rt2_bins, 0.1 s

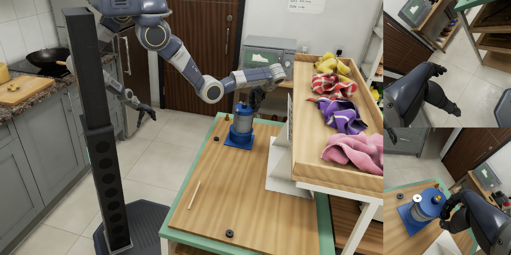R 595 -165 1028, 0 0 -100, 26 97 0, 28, tips 15 25 125, 23 68 126, 6 68 126, -10 40 66, -21 39 59. L 191 289 797, 0 0 -100, -96 -29 0, 96, tips 15 12 123, 21 -106 124, 4 -106 125, -13 -107 122, -28 -104 102. Base. Camera -230 -1092 1655, 39 75 -53, 89 -45 2

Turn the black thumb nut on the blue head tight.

0 128 128 128 128 128 128 198 128 133 128 128 124 128 128 124 128 128 128 128 128 128 128 128 128 128 128 128 128 0 128 128 128 128 128 128 128 128 128 128 128 128 128 128 128 128 128 128
